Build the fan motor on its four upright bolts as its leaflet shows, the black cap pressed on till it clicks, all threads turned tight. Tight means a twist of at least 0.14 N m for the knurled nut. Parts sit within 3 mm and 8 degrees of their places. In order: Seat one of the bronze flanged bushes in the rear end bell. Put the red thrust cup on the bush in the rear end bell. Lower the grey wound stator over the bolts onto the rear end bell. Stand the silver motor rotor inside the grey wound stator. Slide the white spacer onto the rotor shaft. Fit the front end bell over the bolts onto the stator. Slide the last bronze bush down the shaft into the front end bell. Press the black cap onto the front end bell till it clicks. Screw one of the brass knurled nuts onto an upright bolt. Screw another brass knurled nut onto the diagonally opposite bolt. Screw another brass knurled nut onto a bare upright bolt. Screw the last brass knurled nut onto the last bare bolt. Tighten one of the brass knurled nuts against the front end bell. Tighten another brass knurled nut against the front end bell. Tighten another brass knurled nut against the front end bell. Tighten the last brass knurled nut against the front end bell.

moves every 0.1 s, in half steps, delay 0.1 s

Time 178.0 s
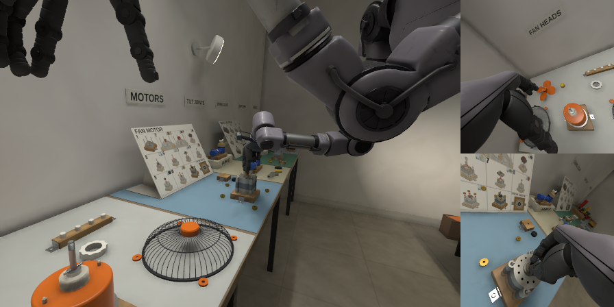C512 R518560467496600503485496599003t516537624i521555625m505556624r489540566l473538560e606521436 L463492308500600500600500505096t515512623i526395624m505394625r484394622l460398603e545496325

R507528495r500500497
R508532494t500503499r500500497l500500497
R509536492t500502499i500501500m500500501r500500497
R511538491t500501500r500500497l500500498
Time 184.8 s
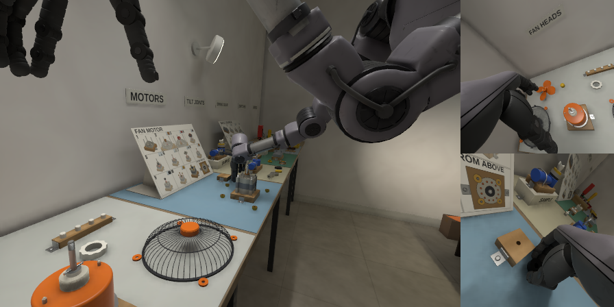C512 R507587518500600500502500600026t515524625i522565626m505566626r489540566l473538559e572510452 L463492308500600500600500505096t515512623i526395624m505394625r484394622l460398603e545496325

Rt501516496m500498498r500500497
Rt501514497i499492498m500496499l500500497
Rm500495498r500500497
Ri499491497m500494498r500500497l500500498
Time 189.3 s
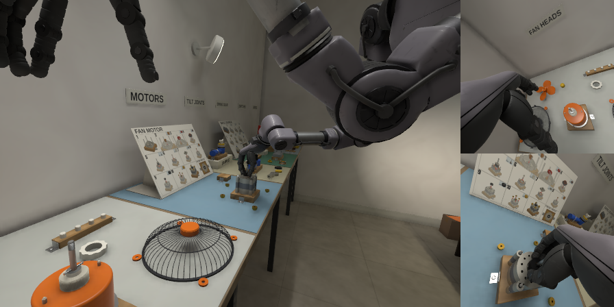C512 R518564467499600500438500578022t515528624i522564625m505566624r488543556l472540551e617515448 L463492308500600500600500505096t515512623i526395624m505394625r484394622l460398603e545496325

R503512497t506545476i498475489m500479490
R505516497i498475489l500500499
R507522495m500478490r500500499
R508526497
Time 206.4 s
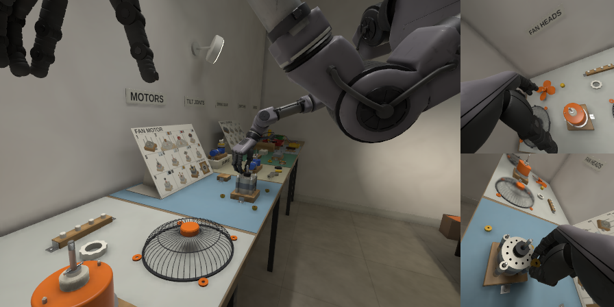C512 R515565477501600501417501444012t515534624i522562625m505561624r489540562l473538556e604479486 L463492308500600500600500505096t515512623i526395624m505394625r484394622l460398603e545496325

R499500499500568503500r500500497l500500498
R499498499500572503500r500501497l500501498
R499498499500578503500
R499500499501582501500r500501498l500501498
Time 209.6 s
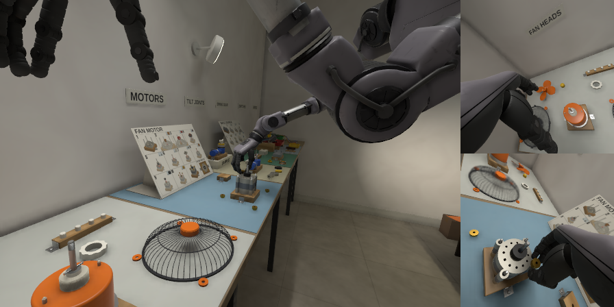C512 R515565477500600501412501453019t515530624i522564625m505563624r489541560l473538554e609479486 L463492308500600500600500505096t515512623i526395624m505394625r484394622l460398603e545496325

R500498500499416499500i500500501
R499496499496428499500t500502500i500498500m500500499r500500501l500500501
R500496497497460500500t501505498i500496499m500498498r500500499l500500499
R501500499500506500500t501510496i500494498m500496498r500500497l500500497
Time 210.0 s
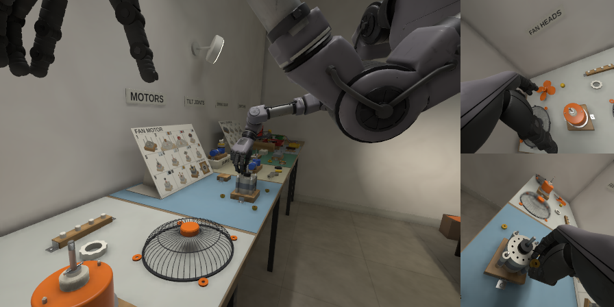C512 R515564477499600500448500414016t515532625i522563626m505562625r489540566l473538559e599484483 L463492308500600500600500505096t515512623i526395624m505394625r484394622l460398603e545496325

R500502500501552499500t501511496
R500500500501580499500t501508498r500500497l500500498
R501500499500582500500t501508498r500500497l500500498
R499500499499572501500t501509497i500495498m500495498l500500498
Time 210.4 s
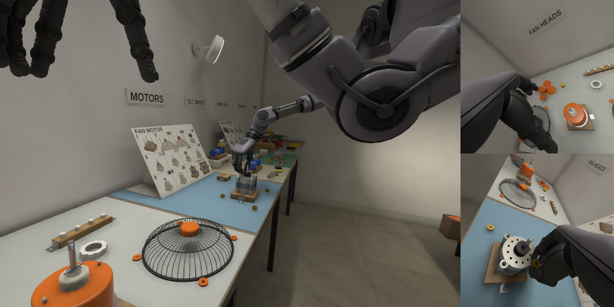C512 R515565477501600501419501441013t515534624i522562625m505561625r489540563l473538556e604479486 L463492308500600500600500505096t515512623i526395624m505394625r484394622l460398603e545496325

R499500499499568501500t501510496i500494498r500500497l500500498
R499500499500572503500l500501498
R499498499500576503500t502512497i499493499m500494498r500501497l500501498
R499498499500580503500l500501498
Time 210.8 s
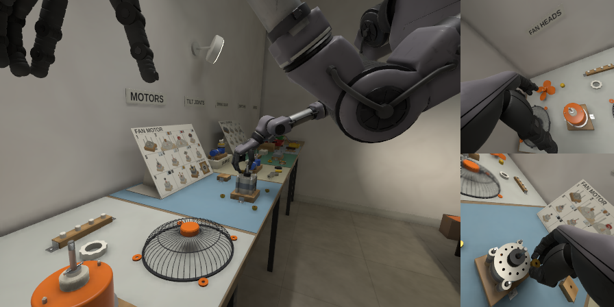C512 R515565477500600500401500490012t515534623i522561625m505561624r489540559l473538554e613483483 L463492308500600500600500505096t515512623i526395624m505394625r484394622l460398603e545496325

R497500500501590501500r500501498l500501498
R496500502500604500500
R496500502500612500500
R497500503501614499500t501513496r500501499l500501499
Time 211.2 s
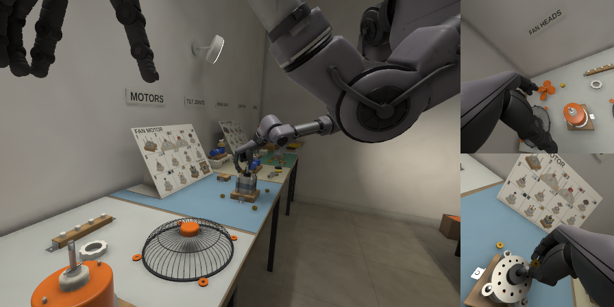C512 R515564477499600499417500556012t515533624i522560625m505560625r488541557l472540552e617500468 L463492308500600500600500505096t515512623i526395624m505394625r484394622l460398603e545496325

R499500501501614499500
R499500501501614499500t501511496i500496498m500496498
R499500504500614497500t501505499i500498499m500498499
R500500503500608497500t501500500i500501500m500501500r500499501l500499501
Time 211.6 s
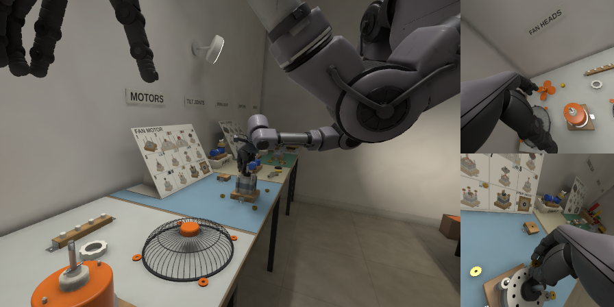C512 R515564477498600500477500597012t515533624i522560625m505560625r488542556l472540551e604517446 L463492308500600500600500505096t515512623i526395624m505394625r484394622l460398603e545496325

R500498500501576496500t501500500
R500498500501528496500t501500500i500502501m500501500
R501500501500470497500t500499500i500501500m500501500
R500502500500418500500t500498500i500502500m500502500
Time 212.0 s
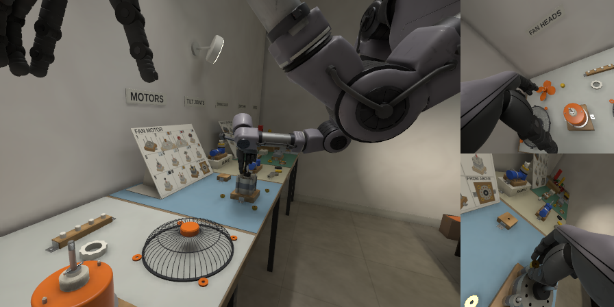C512 R514564477499600500527500596016t515531625i522562626m505562625r488541557l472539552e588520439 L463492308500600500600500505096t515512623i526395624m505394625r484394622l460398603e545496325

R503502500500392500500i500502500m500502500
R504500498500388500500m500501500
R501498499500386500500
R503500497500386500500
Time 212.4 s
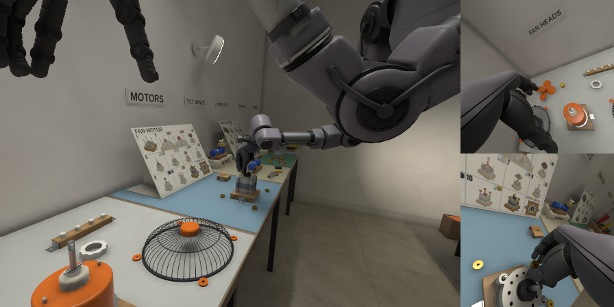C512 R514564477500600501453499588019t516530624i522564625m505564625r488541557l472539552e607516449 L463492308500600500600500505096t515512623i526395624m505394625r484394622l460398603e545496325

R506502500500386500500
R504500498497386500500
R501498499497400500500i500501500r500499503l500499503
R500498500499412501500r500499505l500499504
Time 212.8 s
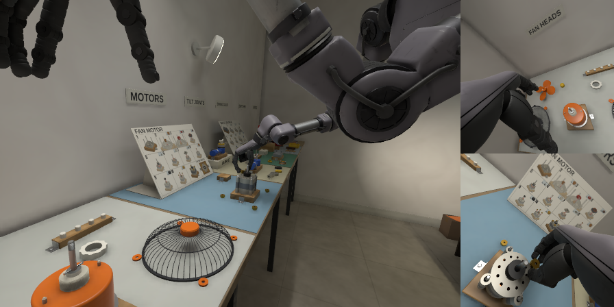C512 R515565477501600501403500524019t515529625i522564626m505564625r488541557l472539552e618497471 L463492308500600500600500505096t515512623i526395624m505394625r484394622l460398603e545496325

R500500500499422501500m500501500r500499506l500499505
R501500501499426499500r500500505l500499504
R500498503499430499500r500500504l500499503
R500498503500430500500t500501500i500499500l500499503
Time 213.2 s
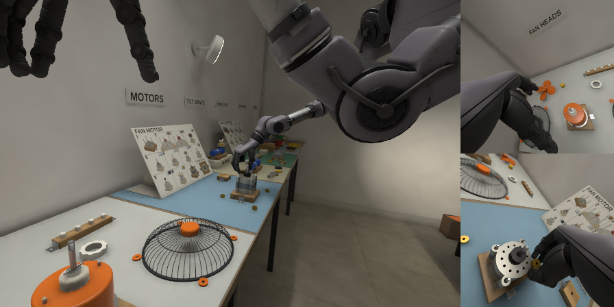C512 R515565477500600501405501468020t515529625i522565626m505564625r489540564l473538558e612481484 L463492308500600500600500505096t515512623i526395624m505394625r484394622l460398603e545496325

R500498500500426500500t500504500i500495500m500497501
R499498499499416499500t500505500m500496501l500500501
R499496499497420500500i500499500m500495500
R500496497497450500500t500503499i500497499m500499499l500500499
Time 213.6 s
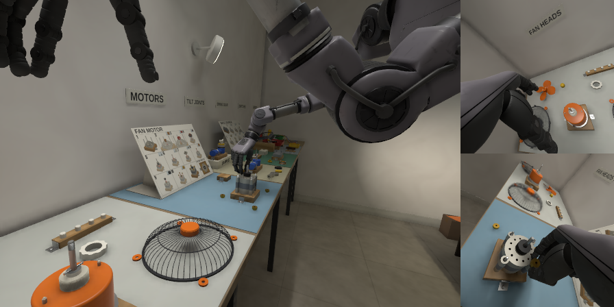C512 R515565477500600501437501422015t515532625i522563626m505562626r489540566l473537560e602481485 L463492308500600500600500505096t515512623i526395624m505394625r484394622l460398603e545496325

R501498499499490499500t501509497i500495498m500498498r500500498l500500498
R500500500499538499500t501513495i499493497m500497497r500500497l500500497
R500500500500572500500m500496498
R500500500500582500500t501510497i500495499r500500497l500500497
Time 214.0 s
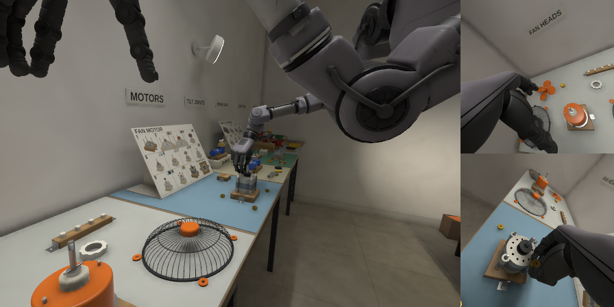C512 R515565477500600501433501426012t515534624i522561625m505562625r489540563l473537557e600483484 L463492308500600500600500505096t515512623i526395624m505394625r484394622l460398603e545496325

R499500499500574500500t501507498r500500497
R499498499499570501500t501509497i499494498l500500498
R499498499499570501500t501509497r500500497l500500498
R497498500500574503500t501511496l500501498
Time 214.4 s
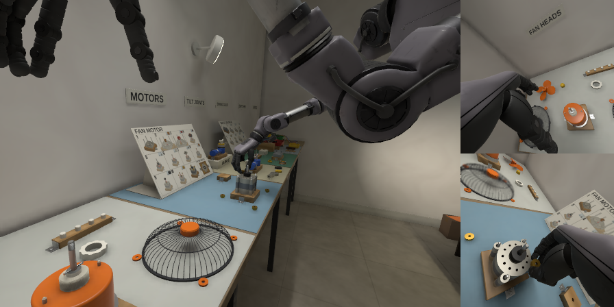C512 R515565477501600500404500472012t515534624i522561625m505562625r489540560l473537555e610479485 L463492308500600500600500505096t515512623i526395624m505394625r484394622l460398603e545496325

R497498500501578501500t502512496i499493498m500495498r500501497l500501498
R497500500501586501500l500501498
R496500502501602501500
R496498502501610501500r500501499l500501499
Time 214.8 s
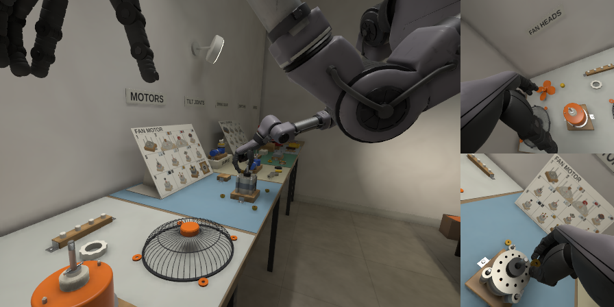C512 R515565476500600500406500533012t515535624i522561625m505562625r488541557l473538552e618493475 L463492308500600500600500505096t515512623i526395624m505394625r484394622l460398603e545496325

R497498503500612500500
R496498504501612499500
R499498504501614499500t501512496r500501499l500501499
R499498504501612499500t500507498i500497499m500498499r500501500l500501500
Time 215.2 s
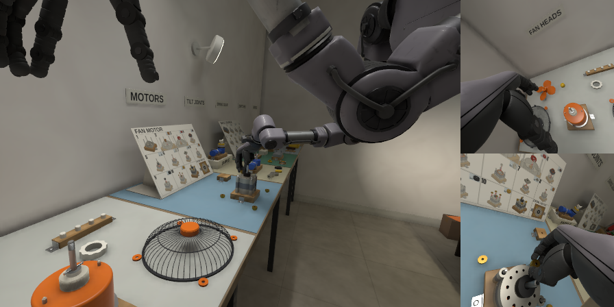C512 R515565476499600499461500592012t515534624i522560625m505561624r488542556l472539551e610514452 L463492308500600500600500505096t515512623i526395624m505394625r484394622l460398603e545496325

R499498504500614497500t500501500i500501500m500501500r500499500l500499500
R500498503501588496500t501500500r500499501l500499501
R501498501503542497500t501500500i500501500m500501500
R501500501501510499500t501500499i500501500m500501500
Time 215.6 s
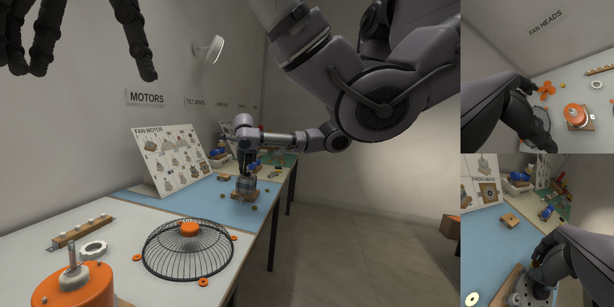C512 R514564477499600500530500596015t515532624i522562625m505562625r488541556l473539552e590520440 L463492308500600500600500505096t515512623i526395624m505394625r484394622l460398603e545496325

Ri500502500
hold
hold
R500500500500454500500t500501500
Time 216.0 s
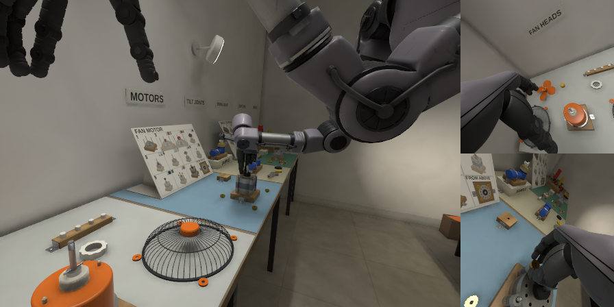C512 R514564477500600501531500595018t516531624i522563625m505563625r488542557l473539552e588520439 L463492308500600500600500505096t515512623i526395624m505394625r484394622l460398603e545496325

R500500500500408500500
R506500500500390500500
R503500500500388500500
R500500500500388500500
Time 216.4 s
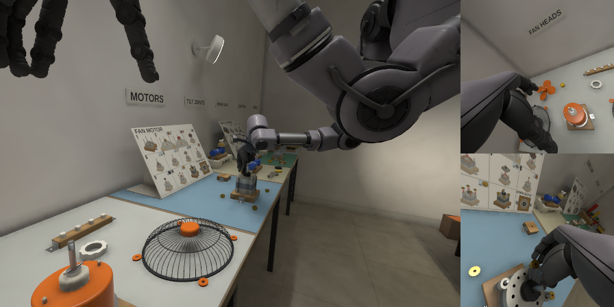C512 R515564477500600500467500594018t516531624i522564625m505563625r488542557l473539552e603518446 L463492308500600500600500505096t515512623i526395624m505394625r484394622l460398603e545496325

R504500498500388500500
R507500498499386501500t498502499
R504500501499390501500
R500498500499402501500t499501500
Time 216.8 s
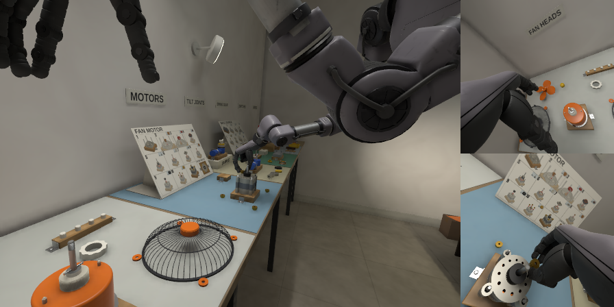C512 R515565477501600501408500539017t515532623i522564625m505563625r488542557l473539552e617501467 L463492308500600500600500505096t515512623i526395624m505394625r484394622l460398603e545496325

R500498500497416500500
R500500500497422500500
R501498501497426500500
R501498501500430500500t501500500
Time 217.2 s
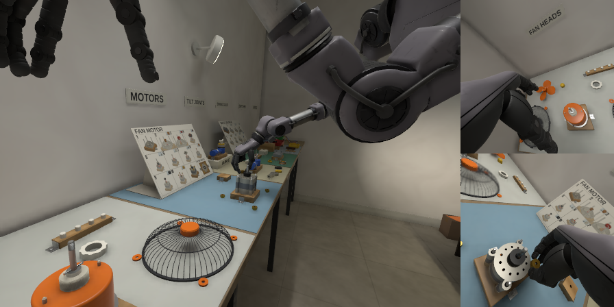C512 R515565477500600501403500477017t515532624i522564625m505563625r488542557l473539552e614484482 L463492308500600500600500505096t515512623i526395624m505394625r484394622l460398603e545496325

R500498500500432500500t500499500r500499507l500499506
R500498500499426499500t500502500i500501500m500497500r500498509l500499508
R500498500499414499500i500499500m500499500l500499506
R499498499497424500500t501508498i500495499m500497499r500500501l500500501
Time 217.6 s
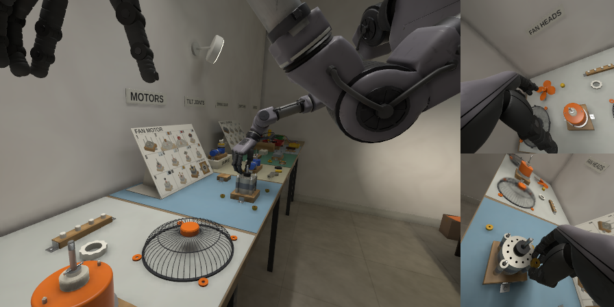C512 R515565478500600502428501430016t515533624i522565625m505563625r489540564l473538558e604479486 L463492308500600500600500505096t515512623i526395624m505394625r484394622l460398603e545496325

R500498494497458500500t501512496i499492498m500495497r500500497l500500497
R500498497499500499500m500495498
R500500500499548499500t501513496m500495499r500500497
R500500500500578500500r500500497l500500498
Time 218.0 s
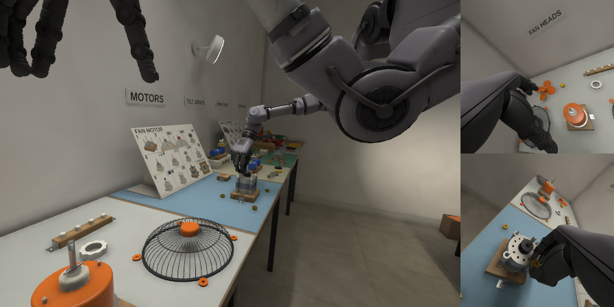C512 R515565477500600500443500418012t515534623i522562625m505561624r489540562l473538556e598485483 L463492308500600500600500505096t515512623i526395624m505394625r484394622l460398603e545496325

R501500499500582500500m500495498l500500498
R500500497500574500500i500494498r500501497l500500498
R499500499500568503500l500501498
R497500497500570503500
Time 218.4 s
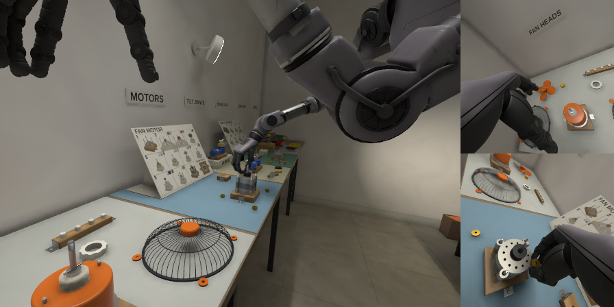C512 R515565477501600500407501463012t515535623i522562625m505561624r489540559l473538554e608478486 L463492308500600500600500505096t515512623i526395624m505394625r484394622l460398603e545496325

R497498497500574503500r500501498l500501498
R496498499501580501500
R496500499500592500500
R496500502500602500500r500501499l500501499
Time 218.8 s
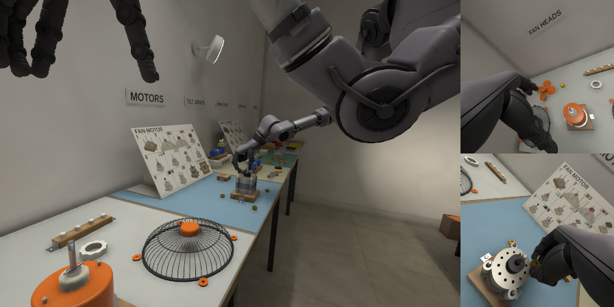C512 R515565477500600500402500519012t514535624i522562625m505561624r488542556l473539552e617490478 L463492308500600500600500505096t515512623i526395624m505394625r484394622l460398603e545496325

R496498502501608501500
R496498502501612501500
R497498503501612499500
R497498503501612499500t502512496i500495499m500496499
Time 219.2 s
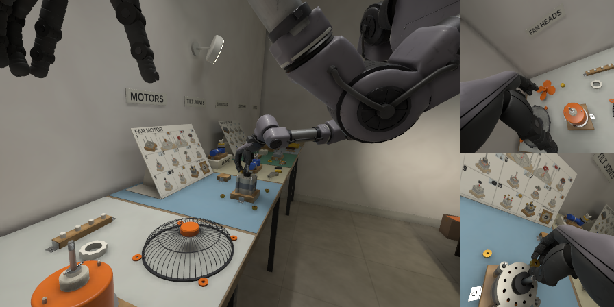C512 R515565477499600499446500584012t514534624i522562624m505561624r488542556l472540551e613510457 L463492308500600500600500505096t515512623i526395624m505394625r484394622l460398603e545496325

R497500503501614499500t501506499i500498500m500499500
R497498503500612497500t500501500i500501500m500501500
R497498503500582497500t500500499
Rt501500500i500502500m500501500
